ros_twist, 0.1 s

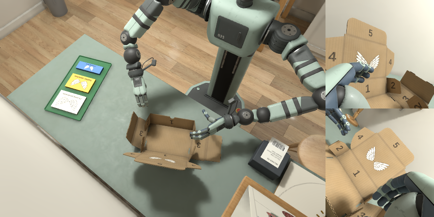R 586 -147 1005, 12 24 -96, 71 65 25, 28, tips 12 19 105, 17 60 106, 3 60 105, -10 60 102. L 536 85 983, 15 -95 -28, -99 -13 -10, 81, tips 12 26 94, 18 -104 95, 4 -105 96, -10 -105 93. Base. Camera 952 234 1878, -38 -30 -88, -58 82 -3

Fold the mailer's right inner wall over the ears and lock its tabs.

right_twist: {linear: {x: -0.051, y: 0.117, z: -0.041}, angular: {x: 0.16, y: 0.45, z: -0.81}}
right_gripper: {position: 0.029}
right_thumb: {thumb_x: 0.000, thumb_y: 0.000, thumb_z: 0.000}
right_index: {index_x: 0.000, index_y: 0.000, index_z: 0.000}
right_middle: {middle_x: 0.000, middle_y: 0.000, middle_z: 0.000}
right_ring: {ring_x: 0.000, ring_y: 0.000, ring_z: 0.000}
left_twist: {linear: {x: 0.000, y: 0.000, z: 0.000}, angular: {x: 0.00, y: 0.00, z: 0.00}}
left_gripper: {position: 0.081}
left_thumb: {thumb_x: 0.000, thumb_y: 0.000, thumb_z: 0.000}
left_index: {index_x: 0.000, index_y: 0.000, index_z: 0.000}
left_middle: {middle_x: 0.000, middle_y: 0.000, middle_z: 0.000}
left_ring: {ring_x: 0.000, ring_y: 0.000, ring_z: 0.000}
cmd_vel: {linear: {x: 0.000, y: 0.000}, angular: {z: 0.00}}
